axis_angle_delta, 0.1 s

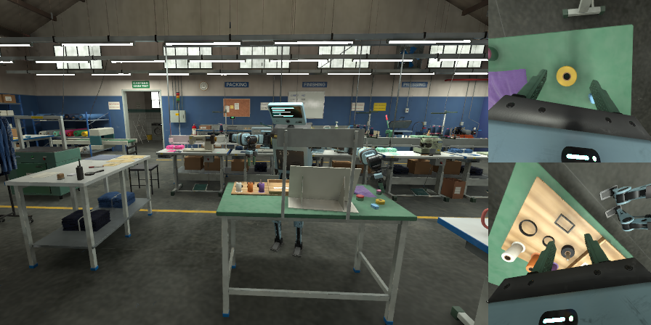R 454 -238 182, 0 0 -100, -97 26 0, 56. L 479 746 106, -2 34 -94, 100 4 -1, 83. Base. Camera 2322 549 627, -89 -41 -21, -42 91 1

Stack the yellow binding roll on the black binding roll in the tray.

right position: 0.0 0.0 0.0
left position: 0.0 0.0 -1.2
